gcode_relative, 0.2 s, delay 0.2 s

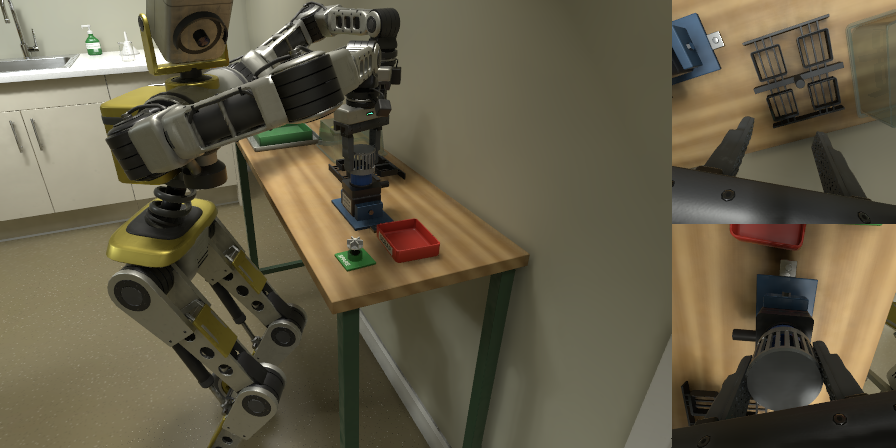R 371 47 124, 0 0 -100, -67 -74 0, 58. L 392 254 165, 0 0 -100, 0 100 0, 60. Base. Camera 482 -887 483, -16 86 -48, 99 17 -2

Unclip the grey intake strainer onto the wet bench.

T1 G91 G1 X-21.0 Y-36.6 Z-12.3 A0.1 B-0.1 C16.1 S48.2
